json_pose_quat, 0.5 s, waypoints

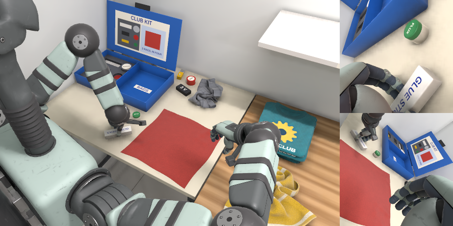R 440 -249 193, 5 16 -98, 30 94 17, 36, tips 12 15 104, 18 64 105, 3 64 105, -10 64 102. L 359 157 21, -14 8 -99, -53 -85 1, 25, tips 13 -18 105, 20 -57 105, 6 -56 106, -8 -34 51. Base. Camera -47 -505 853, 52 49 -70, 67 -74 -1
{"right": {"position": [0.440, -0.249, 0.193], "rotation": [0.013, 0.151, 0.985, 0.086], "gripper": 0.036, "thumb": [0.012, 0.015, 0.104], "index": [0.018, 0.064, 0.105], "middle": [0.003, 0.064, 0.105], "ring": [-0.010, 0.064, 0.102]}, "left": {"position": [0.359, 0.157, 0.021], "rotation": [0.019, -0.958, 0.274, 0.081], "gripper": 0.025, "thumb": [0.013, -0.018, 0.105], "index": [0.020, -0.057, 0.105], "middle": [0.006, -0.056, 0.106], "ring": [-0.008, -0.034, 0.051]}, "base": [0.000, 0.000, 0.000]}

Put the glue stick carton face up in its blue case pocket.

{"right": {"rotation": [0.013, 0.151, 0.985, 0.085], "index": [0.018, 0.063, 0.105]}, "left": {"position": [0.381, 0.186, 0.095], "rotation": [0.044, -0.933, 0.349, 0.071], "gripper": 0.010, "thumb": [0.013, -0.030, 0.103], "index": [0.019, -0.052, 0.104], "middle": [0.005, -0.050, 0.104], "ring": [-0.008, -0.035, 0.047]}}
